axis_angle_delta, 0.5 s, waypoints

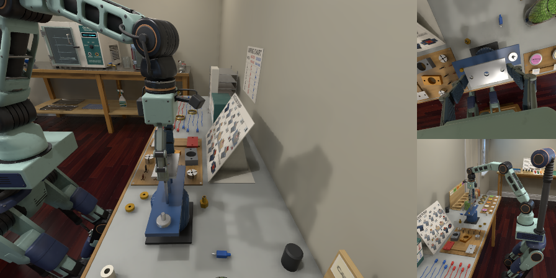R 552 -184 228, 0 0 -100, 0 -100 0, 105. Base. Camera 631 -600 514, 6 88 -47, 100 -5 3

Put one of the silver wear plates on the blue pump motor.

position: 0.1 0.1 -1.2; gripper: 9.9
base: 0.0 0.0 0.0
